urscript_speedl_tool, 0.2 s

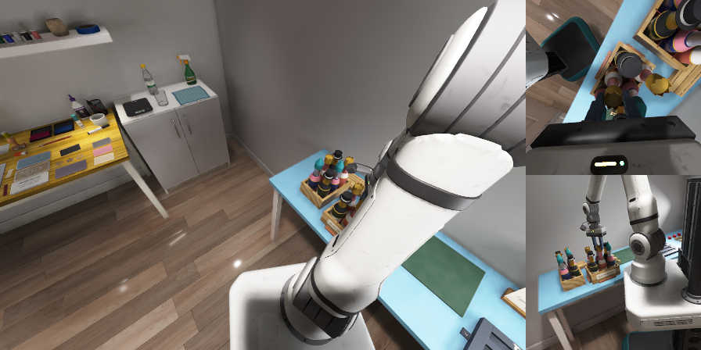R 342 554 354, 0 100 0, 32 0 95, 33. Base. Head -8 49. Camera 765, 0 75 66, 100 0 0

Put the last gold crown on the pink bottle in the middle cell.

speedl(in_tool([0.000, 0.000, 0.021, 0.00, 0.00, 0.00]), a=5)
rq_move(179)
set_base([0.000, 0.000, 0.00])
set_head([0.00, 0.00])
